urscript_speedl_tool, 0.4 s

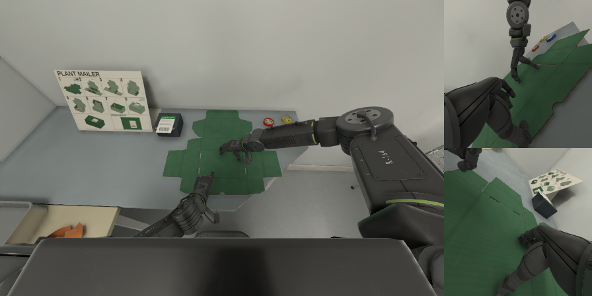R 40 625 374, -3 100 2, -91 -3 41, 81, tips 13 -11 103, 18 89 104, 3 89 105, -11 90 102, -24 88 86. L -48 590 213, 7 95 30, -23 31 -92, 32, tips 13 -9 91, 13 -70 91, 5 -37 62, -9 -34 55, -18 -33 50. Base. Head 0 56. Camera 637, 0 83 56, 100 0 0

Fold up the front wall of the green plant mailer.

speedl(in_tool([0.000, 0.000, 0.000, 0.00, 0.00, 0.00]), a=5) # right
rq_move(0) # right
set_thumb([0.002, 0.003, -0.001]) # right
set_index([0.000, 0.000, 0.000]) # right
set_middle([0.000, 0.000, 0.000]) # right
set_ring([0.000, 0.000, 0.000]) # right
set_little([0.000, 0.000, 0.000]) # right
speedl(in_tool([-0.008, -0.016, 0.054, 0.17, 0.00, -0.01]), a=5) # left
rq_move(155) # left
set_thumb([0.000, 0.000, 0.000]) # left
set_index([0.000, 0.000, 0.000]) # left
set_middle([0.000, 0.000, 0.000]) # left
set_ring([0.000, 0.000, 0.000]) # left
set_little([0.000, 0.000, 0.000]) # left
set_base([0.000, 0.000, 0.000])
set_head([0.00, 0.00])
